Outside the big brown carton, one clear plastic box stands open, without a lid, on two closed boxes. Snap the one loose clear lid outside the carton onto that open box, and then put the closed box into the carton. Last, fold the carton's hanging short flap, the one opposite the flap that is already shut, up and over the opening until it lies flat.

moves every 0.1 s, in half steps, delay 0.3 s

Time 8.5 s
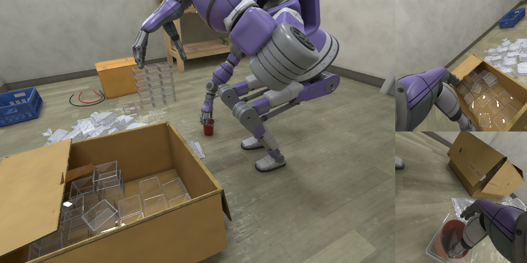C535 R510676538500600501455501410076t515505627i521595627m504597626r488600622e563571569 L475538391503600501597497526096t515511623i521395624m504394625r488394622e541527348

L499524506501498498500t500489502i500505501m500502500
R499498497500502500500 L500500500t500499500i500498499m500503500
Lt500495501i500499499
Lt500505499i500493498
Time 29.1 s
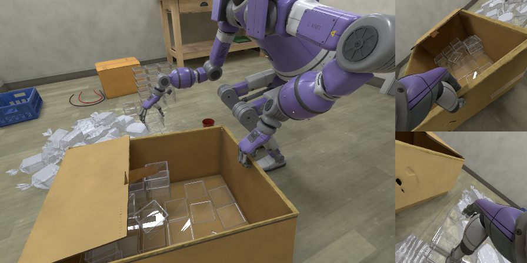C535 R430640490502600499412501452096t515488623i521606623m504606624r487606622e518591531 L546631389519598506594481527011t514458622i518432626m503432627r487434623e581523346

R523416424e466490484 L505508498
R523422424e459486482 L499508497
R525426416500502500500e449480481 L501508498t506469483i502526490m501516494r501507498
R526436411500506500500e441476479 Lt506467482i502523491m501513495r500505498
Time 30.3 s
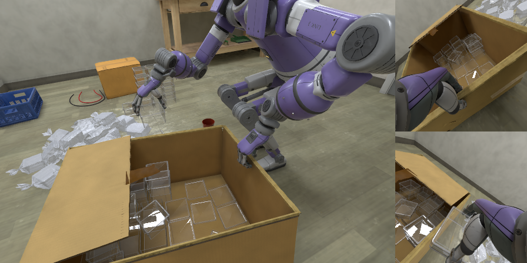C535 R446600436502600499407501463096t515488623i521606623m504606624r487606622e494580511 L545631388522597507593477528011t514463623i519437626m504437626r487438622e581523346

R525540409500516500500e483456431
R518568430500512500500e488464450
R509596459e491478475
R500606487497502501500e491488495
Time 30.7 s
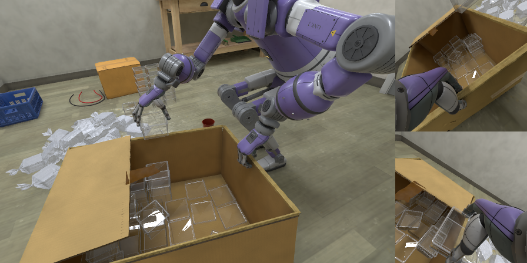C535 R453601414502600498403502475096t516488623i521606623m504606624r487606622e492573492 L545631388522597507593477528011t514463623i519437626m504437626r487438622e581523346

R495612502e491490500 Li501522492r501503499
R490606506498500499500e495490493
R486592508t499523503m500493501r501495501e505498487
R485574506e516506484
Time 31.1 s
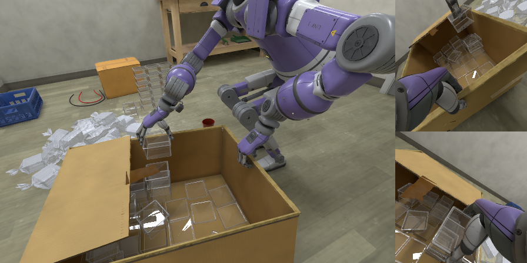C535 R455618404501600499402501481096t516488623i521606623m504606624r487606622e490568484 L545631388522597507593477528011t514463623i519437626m504437626r487438622e581523346

R488556505e519508483
R489540503
R495522502 Lt506465481
hold
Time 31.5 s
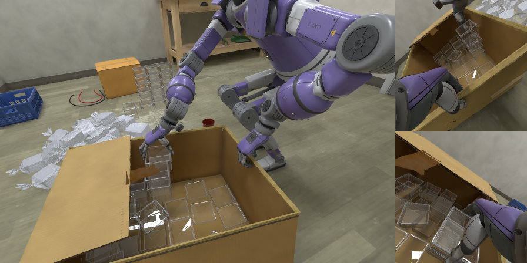C535 R453638405502600498402501481096t516488623i521606623m504606624r488606622e491567482 L545631388522597507593477528011t515463623i521437626m504437626r488438622e581523346

hold
hold
R499500502
R497504501
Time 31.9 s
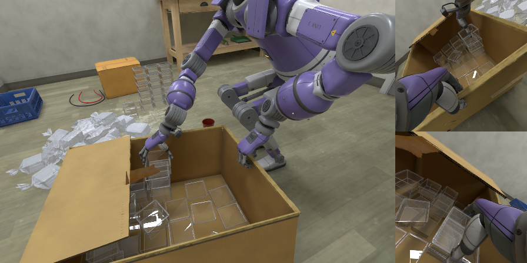C535 R451643405502600498402501481096t516488623i521606623m504606624r488606622e493567479 L545631388522597507593477528011t515463623i521437626m504437626r488438622e581523346

R494506499
R494508499
R493508501
R493510501
R493510501
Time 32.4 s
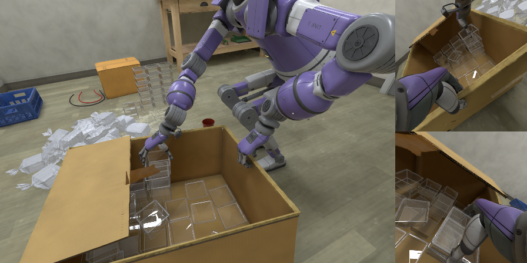C535 R451644405502600498402501481096t516488623i521606623m504606624r488606622e494567479 L545631388522597507593477528011t515463623i521437626m504437626r488438622e581523346

R495510502
R496510500
R497510501
R498510499
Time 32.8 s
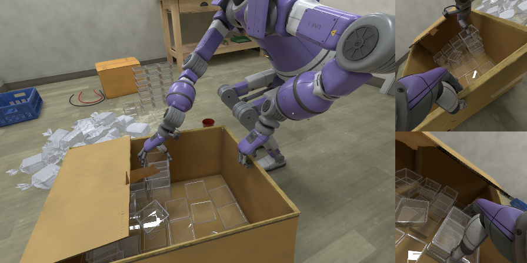C535 R449646405502600498402501481096t516488623i521606623m504606624r488606622e495567477 L545631388522597507593477528011t515463623i521437626m504437626r488438622e581523346

R500512500
R500512500
R500512500 Lt506464480i499523491m500512496r500502500
R500500500 L500500500500500500500
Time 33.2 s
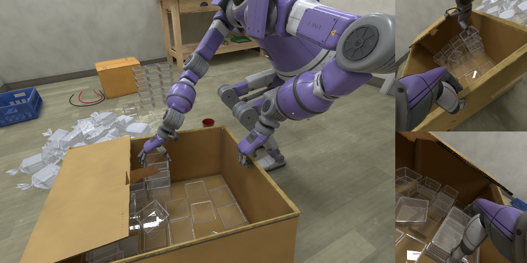C535 R449648406502600498402501481096t516488623i521606623m504606624r488606622e496567475 L545631388522597507593477528011t515463623i521437626m504437626r488438622e581523346

hold
Lr500504499
hold
hold
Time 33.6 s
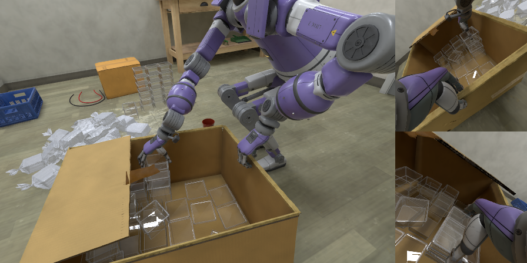C535 R449649405502600498402502481096t515488623i521607623m504606624r488606622e497567474 L545631388521597506593478529011t515463623i523437626m504437627r488438622e581523346

Lt506464480i497524490
Rt500515503i500488504m500495501r500497501
Rt500503501i500497501m500499500r500499500
Rt500499500i500500499m500501500r500501500 Li495525489m501511495
Rt500499500i500500499m500502500r500502499
R502500501t500499500i500502499m500502500r500503499 Li497524490
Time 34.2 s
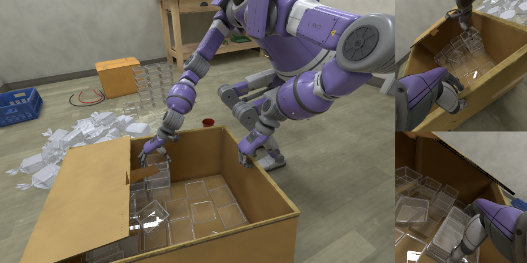C535 R449649405502600498402502481096t515488623i521607623m504606624r488606622e497567475 L545631388521598506593478529011t516464624i525438626m504437627r488438622e581523346

Ri500503499m500503499r500503498 Li503518494r501503499
Rt500495498i500507496m500506497r500506496
Rt500490495i500512492m500509495r500509494 Lt506463479i500520493
Rt500492495i500509494m500506496 Li500521492
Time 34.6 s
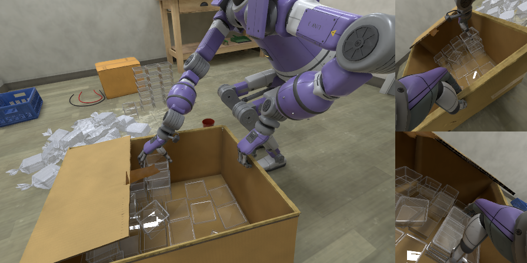C535 R449649405502600498402501481096t515485622i521609622m504608624r488608621e497567475 L545631388521598506593478528011t515464624i517438625m504438626r487439622e581523346

Rt500496497i500504498r500503498
Rt500500499i500498501
Ri500496503
hold
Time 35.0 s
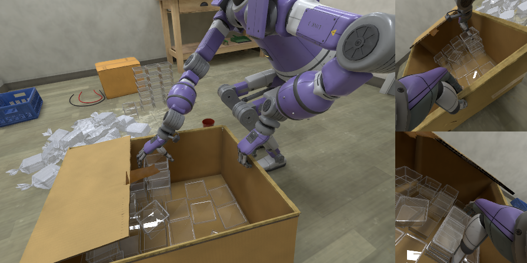C535 R449649405502600498402501481096t515477618i521620615m504616620r488617615e497567475 L545631388521598506593478528011t516464624i519437626m504437626r488438622e581523346

hold
hold
hold
R500496500
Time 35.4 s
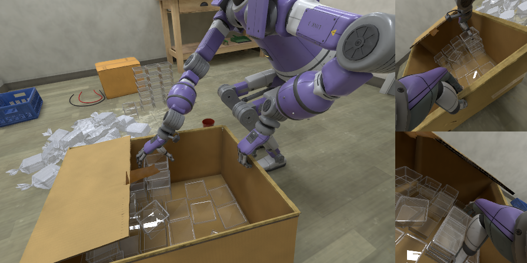C535 R449649405502600498402501481096t515477617i521617617m504617619r488617615e497567475 L545631388521598506593478528011t516464624i520437626m504437626r488438622e581523346

R500480500
R506462501
R528444504
R547430505
R555422507e471500545
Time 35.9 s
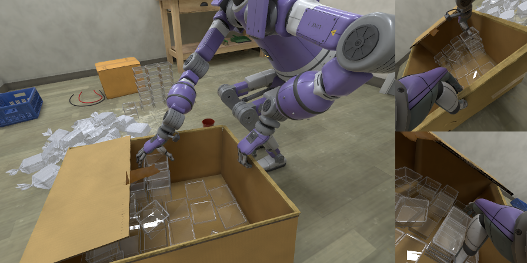C535 R449647405502600498402501481096t515477617i521616618m504617619r488617615e496567476 L545631388521598506593478528011t516464624i520437626m504437626r488438622e581523346

R550416509
R543408510e464474524
R538408509e462464516
R534408509e467466510 Lt505463478m501510496r500502500
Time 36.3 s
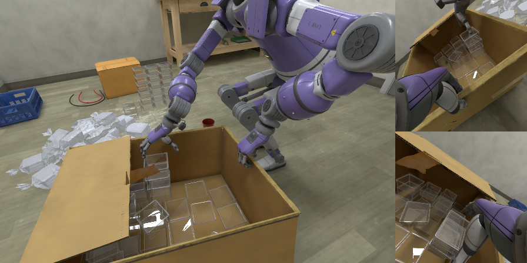C535 R457633406501600497402501481096t515477617i521616618m504617619r488617615e490568486 L545631388521598506593478528011t516464624i520437626m504437626r488438622e581523346

R529420509e471466503
R521442507e473464499
R514462503
R506482501
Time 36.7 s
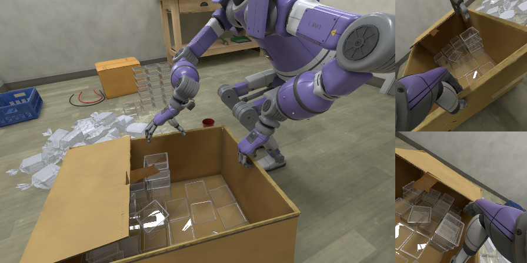C535 R465614408501600497402501481096t515477617i521616618m504617619r488617615e483563490 L545631388521598506593478528011t516464623i520437626m504437626r488438622e581523346

Lr500504499
hold
hold
R495514497
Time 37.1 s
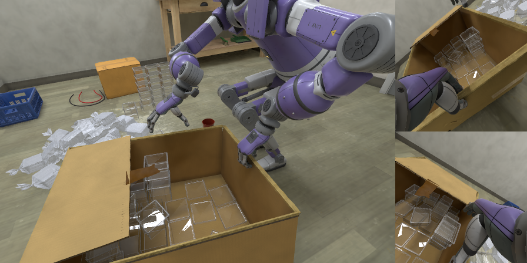C535 R468605409501600498402501481096t515477617i521616618m504617619r488617615e479558490 L545631388521598506593478529011t516463623i520437626m505437626r488438623e581523346

R487534495r500501500
R478556495502500501500
R473574492t500499499i500501499m500501499r500501499e516516491
R468584492501500503500e519516485
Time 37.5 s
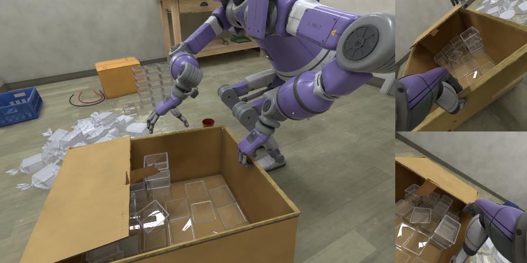C535 R468607409502600498402501481096t515477617i521616618m504617619r488617615e479558490 L545631388521598506593478529011t516464623i520437626m505437626r488438623e581523346

R465588490501500503500e525518479
R462586491501500503500e527518476
R459576491e527516471
R455566494e523508470
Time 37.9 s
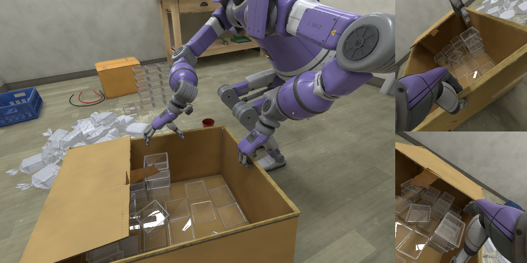C535 R462623407501600499402501481096t515476616i521617617m504618619r488618614e483561488 L545631388521598506593478529011t516464623i520437626m505437626r488438623e581523346

R457558495499500502500t500501500r500500501
R464554494t500501501i500499501
R477548496t500501501i500498501m500498501r500498501
R488538498t500503501m500499500r500498501
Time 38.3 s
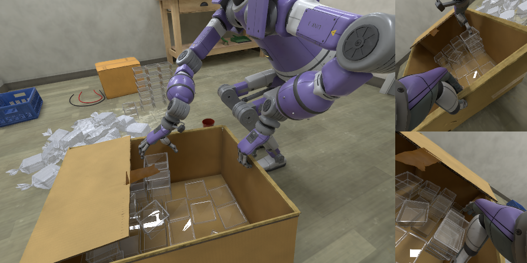C535 R453638406500600500402500481096t515476616i521617617m504618618r488618614e488564482 L545631388521598506593478529011t516464623i520437626m505437626r488438623e581523346

R496528500t500509504i500495502m500497501
R498516499t500501501i500501500m501500500
Rt500505502i500498501m500498501
Rt500510503i500494502m500497501
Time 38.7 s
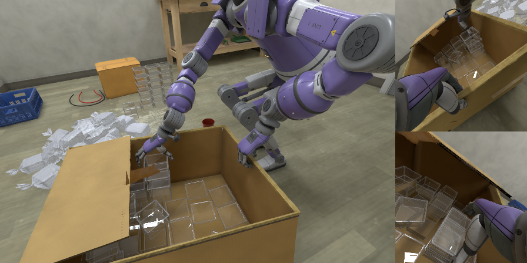C535 R448647405500600500402500481096t515479617i521615618m504616619r488617616e495565475 L545631388521598506593478529011t516464623i520437626m505437626r488438623e581523346

Rt500499500i500498502m500498502r500497502
Rt500501502i500495504m500493505r500492505
Rt500493498i500492505m500490505r500488505
Rt500494497i500488504m500488503r500488504
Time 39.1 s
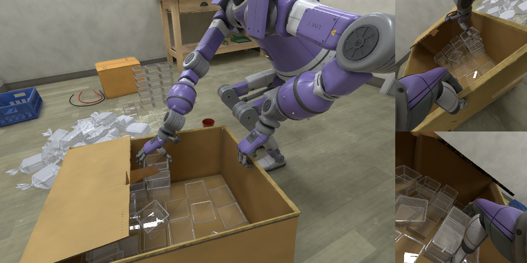C535 R448649405500600500402500481096t515487621i521611620m504614620r488616616e497565473 L545631388521598506593478529011t516464623i520437626m505437626r488438623e581523346

Rt500500499i500498501m500501500r500495501
R502502501t500510503i500498500m500503499
hold
Rt500508503i500496501 Lt504463479m500510497r501504499
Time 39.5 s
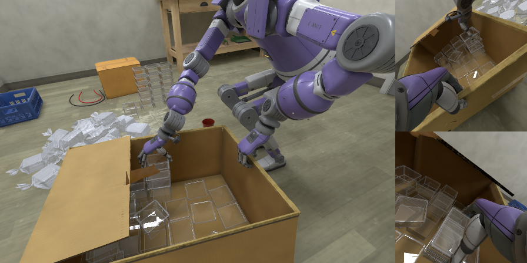C535 R448649405499600500402499481096t515480619i521603625m504603625r488603622e496565473 L545631388521598506593478529011t516464623i520437626m505437626r488438623e581523346

Rt500507502m500499500r500497501
Rt500507502i500494502r500496501
Rt500508502i500493502
R498498499t500508502i500492503m500499501r500496501
R500496500t500510503i499491503r500495501
R500492500t499511503m500498501
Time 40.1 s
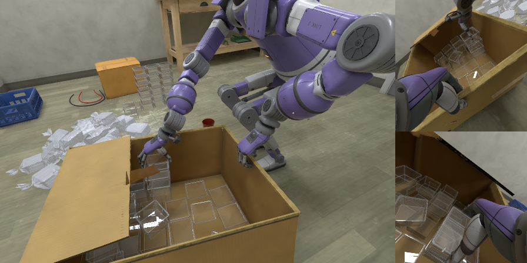C535 R448649405500600500402500481096t515487622i521606624m504606624r488604621e496565473 L545631388521598506593478529011t516464623i520437626m505437627r489438623e581523346

R500492500t499514504i500487504m500496501r500496501
Rt499517504
R500496500t500519505i500487504m500496501
Rt500521505
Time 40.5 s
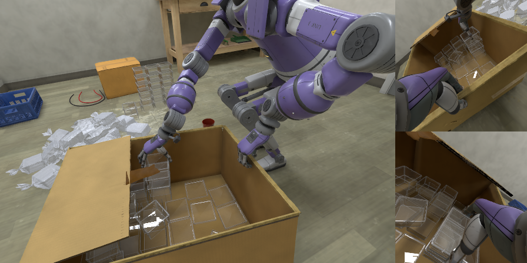C535 R449648405500600500402500481096t515485622i521606624m504605625r487603621e496565474 L545631388521598506593478529011t516464623i520437626m505437627r489438623e581523346

Rt500523505i499487504
hold
R499502502498500499500t500525505i499485504
R498502504496500500500
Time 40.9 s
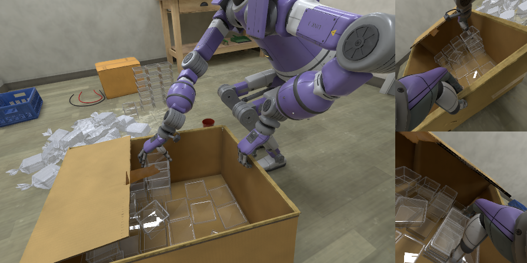C535 R448647406500600500402500481096t515485622i521605625m504603626r487603622e495565475 L545631388521598506593478529011t516464623i520437626m505437627r489438623e581523346

R498504504494500499500
hold
R501502503496500498500
R501502503t500518504i500489503
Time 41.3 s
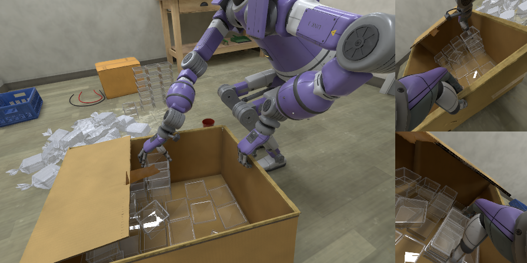C535 R448647406500600498402499481096t515485622i521604625m504603626r487603622e494566476 L545631388521598506593478529011t516464623i520437626m505437627r489438623e581523346

Rt500506502i500496501m500499500r500499500
Rt500499500i500501500m500501500r500501500
Rt500499499m500502500r500502500
Rt500499499i500502499r500502500
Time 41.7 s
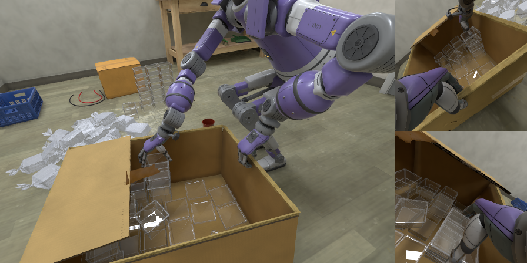C535 R448648406501600495402500481096t515485622i521605625m504603626r487603622e493566478 L545631388521598506593478529011t516464623i520437626m505437627r489438623e581523346

Rt500499499i500502499m500503499r500502500
Rt500496497i500507496m500507496r500507497
Rt500491495i500510494m500510494r500511494
Rt498495497i500508495m500509495r500510494
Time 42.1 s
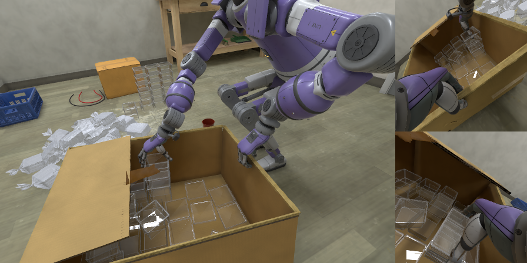C535 R448648406501600495402500481096t515482620i521607624m504605626r487605622e493566478 L545631388521598506593478529011t516464623i520437626m505437627r489438623e581523346

Rt500498499
hold
Rt501501500
hold
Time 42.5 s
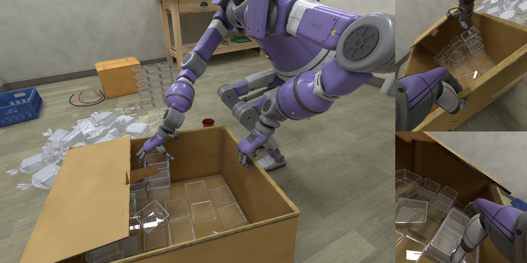C535 R448648406501600495402500481096t514476617i521616618m504616620r487616616e493566478 L545631388521598506593478529011t516464623i520437626m505437627r489438623e581523346

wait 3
R500498500
R500484500
R504466500
R523448499e468490533
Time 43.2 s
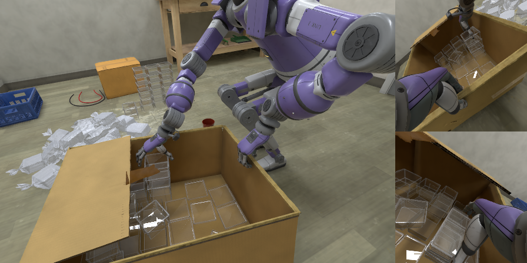C535 R448648406501600495402500481096t515477617i521616618m504617619r487617615e493566478 L545631388521598506593478529011t516464623i520437626m505437627r489438623e581523346

R543436501
R554424505
R553416506502500501500
R548412508504500500500e474480518
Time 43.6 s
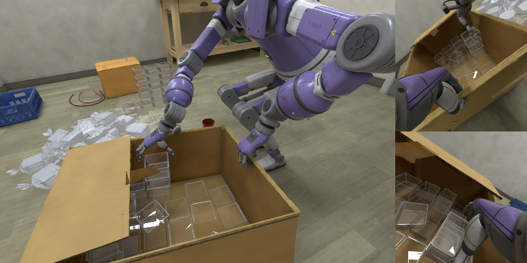C535 R451640406501600495402500481096t515477617i521616618m504617619r487617615e489566482 L545631388521598506593478529011t516464623i520437626m505437627r489438623e581523346

R542408507504500500500e475474509
R534412509506500501500e478474502
R530418507e483476498
R524440506505500498500e489480496
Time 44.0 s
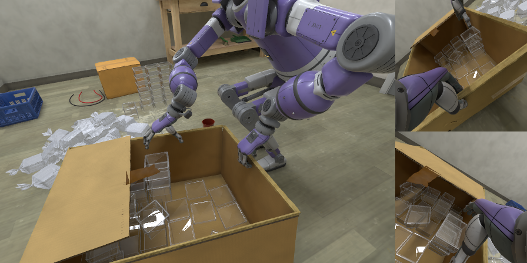C535 R462622408500600496402499481096t515477617i521616618m504617619r487617615e484563489 L545631388521598506593478529011t516464623i520437626m505437627r489438623e581523346

R516456504
R509480500
R503492499
hold
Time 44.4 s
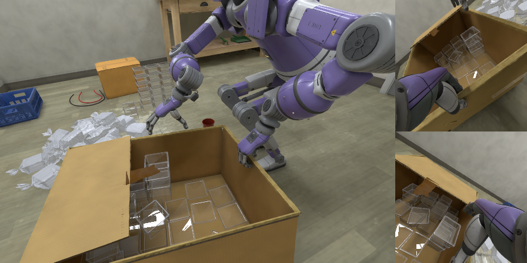C535 R468607409500600499402499481096t515477617i521616618m504617619r487617615e480558489 L545631388521598506593478529011t516464623i520437626m505437627r489438623e581523346

hold
R499504518496500498500 L490500497501498498500
R498508542489502494500 L481500494501496498500
R497514572482506490500 L469498490501496498500
R499518590478508486500e490526618 L458496486500496500500
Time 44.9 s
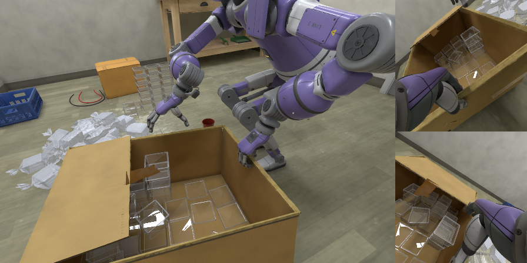C535 R468605409500600500402500481096t515477617i521616618m504617619r487617615e480558489 L545631388521598506593478529011t516464623i520437626m505437627r489438623e581523346

R499520602476508485500e496518637 L440494481t505462482i500519492m499510494r499506497
R498522608475508484500e507512645 L422494476i500515493r499505498
R497522610473508483500e523508654 L406492472t507453480i499508496
R496524612473508483500e537498654 L396492473
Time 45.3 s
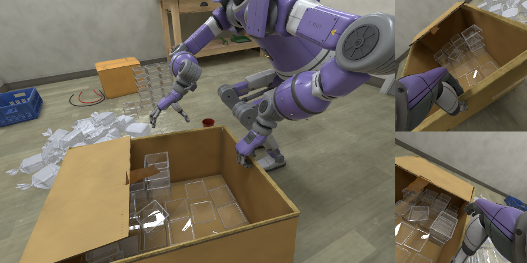C535 R468607422506599488401504484096t515477617i521616618m504617619r487617615e478562506 L543631388524597508592475531012t514471625i520445624m505444625r489442622e580524346

R496522612473508483500e547484648 L399492472r500501500
R498524613473508483500e556470644 L401492473m500500501
R498524613473508483500e561458634 L399492472r500501500
R499524611473508483500e565448620 L399492472r500501500
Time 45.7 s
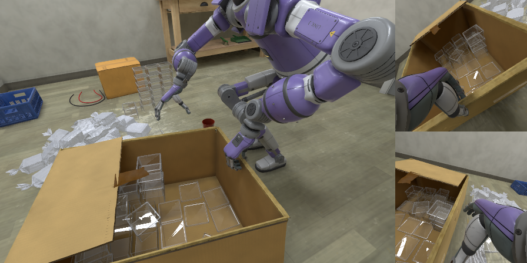C535 R468611444515594469401512488096t515477617i521616618m504617619r487617615e482564538 L531631384523597508592475532012t511479626i520454620m504451620r488447620e579527346

R497522610473508483500e564440603 L401490473r500501500
R499524611473508483500e560436585 L401490473r500501500
R498528608473508483500 L398490474r500501500
R498534604475508484500 L400490475r500501500
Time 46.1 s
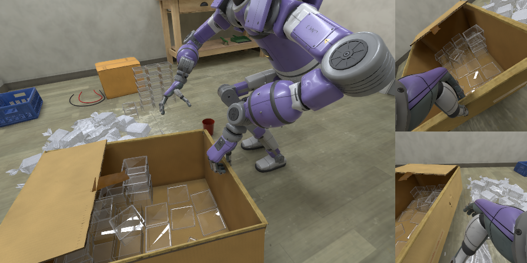C535 R469615466523584450403522491096t515477617i521616618m504617619r487617615e494556566 L516631380523597508592476532012t511479626i520453620m504450621r488448620e575533346

R498554588477508488500 L408490477r500501500
R497576564481508489500 L416490479t509451480
R497590530486504492500 L431490481
R495590504 L442488485r500499501
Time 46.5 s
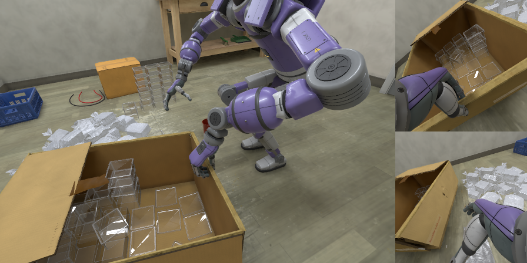C535 R469621488529569434406531491096t515477617i521616618m504617619r487617615e506543581 L501631376523597508592476532011t511478626i520453620m504450621r488449620e569540348

R498572492 L458488489
R500552491 L471490495r500498501
R498528495 L487490500r500498500
L501492503
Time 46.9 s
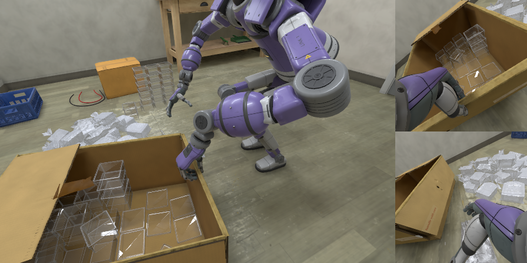C535 R468637497531560426407535491096t515477617i521617618m504617619r487617615e505548578 L491631374523597507592476532011t510478625i520453620m504450621r488449620e564545349

L512492507r500501499
L518492510t509456481i500510495m501503498r500503499
L516494509t508460482i500515492m501507496r501505498
Lt507463483i499519491m501510495
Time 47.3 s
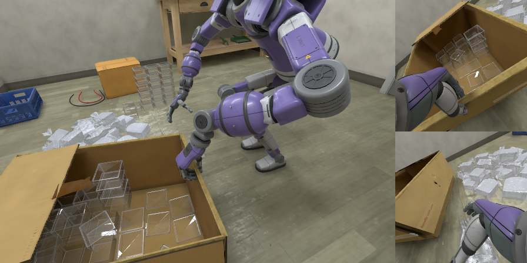C535 R468644495531561427407535491096t515477617i521617618m504617619r487617615e504553575 L492631374522597507592477532011t511475625i520450622m504448622r488447621e565544349

hold
hold
L498502520t504472490i496516493m500509496r500506497
L491502538502502496500t501490498i497506498m500503499r500502499
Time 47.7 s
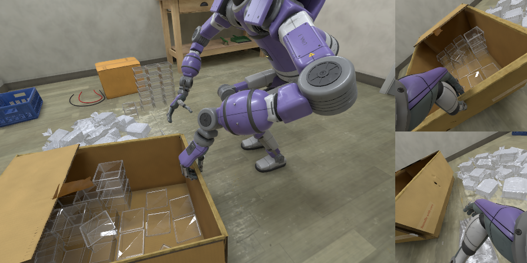C535 R468644495531561427407536491096t515477617i521617618m504617619r487617615e504553575 L493630375520598507592479531010t513468624i522443624m505442625r488442623e567543348

L481502565t501500500i499499500m500499500r500499500e471532511
L476502582503504499500t503500499i500498500m500498500r500498501e463542518
L470502593t502501499i500498500m500498500r500497500e456554526
L467502598t504489498i497501500m499500500r500503499e449562536
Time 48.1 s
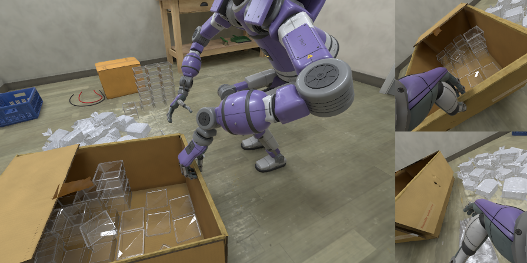C535 R468644495530561427407535491096t515477617i521617618m504617619r487617615e504553575 L492630377521598506592478532011t510469625i524444624m505442624r488443622e565545349

L467500598t505475493i497510497m499505498r500505498
L465500602t506463485i497517493m500509496r500506498
L465498597t507460481i498519492m501510496r501506498
L469498590
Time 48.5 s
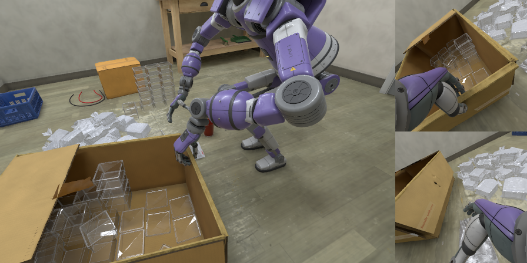C535 R468644495530561427407535491096t515477617i521617618m504617619r487617615e504553575 L487630395522597507593477530015t512470624i523441625m505440625r488441622e557555354

L472498580t512460481m500507497e452536547
L474498568e458526539
L473498558502500501500t514459480r500505498e461522538
L471498557504498502500e462522541
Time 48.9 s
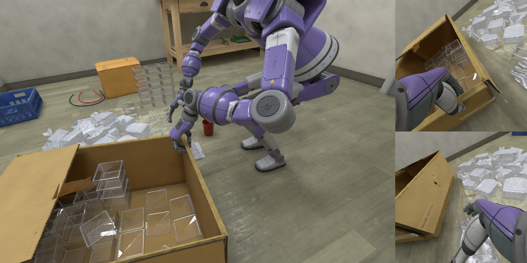C535 R468644495530561427407535491096t515477617i521617618m504617619r487617615e504553575 L481630413522597506593477530011t508469624i519443624m505443624r488443622e546567364

L464498558504494502500
L455498562504494502500t511459481m501507497
L447496564502492501500
L448496558501492503500
